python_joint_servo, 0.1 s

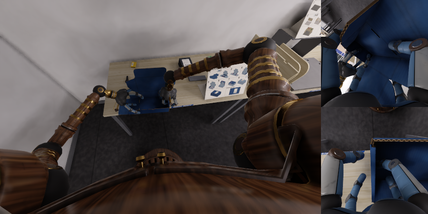R joints 37 89 -122 111 77 -61 36, 575 -141 39, 0 0 -100, 75 67 0, 99, tips 0 -52 179, 13 1 177, 0 67 179, -52 0 179. L joints 68 46 -96 99 95 -67 -71, 599 101 67, -2 -81 -59, 5 59 -81, 104, tips 0 64 177, 102 1 179, 0 -59 179, -91 -1 177. Torso joints 363. Base. Camera 100 -10 810, 49 -7 -87, -15 -99 0
right.servo_j([0.648, 1.553, -2.121, 1.939, 1.335, -1.064, 0.626])
right.gripper.move(0.099)
right.move_thumb(0.000, -0.052, 0.179)
right.move_index(0.013, 0.001, 0.177)
right.move_middle(0.000, 0.067, 0.179)
right.move_ring(-0.052, 0.000, 0.179)
left.servo_j([1.194, 0.810, -1.674, 1.731, 1.661, -1.167, -1.238])
left.gripper.move(0.104)
left.move_thumb(0.000, 0.064, 0.177)
left.move_index(0.102, 0.001, 0.179)
left.move_middle(0.000, -0.059, 0.179)
left.move_ring(-0.091, -0.001, 0.177)
torso.move(0.363)
base.move(0.000, 0.000, 0.000)

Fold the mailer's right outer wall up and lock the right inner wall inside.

right.servo_j([0.647, 1.553, -2.121, 1.936, 1.338, -1.066, 0.623])
right.gripper.move(0.102)
right.move_index(0.019, -0.002, 0.181)
right.move_middle(0.000, 0.070, 0.178)
left.servo_j([1.197, 0.794, -1.674, 1.708, 1.673, -1.166, -1.273])
left.gripper.move(0.130)
left.move_thumb(0.000, 0.090, 0.177)
left.move_middle(0.000, -0.060, 0.179)
left.move_ring(-0.085, -0.002, 0.178)
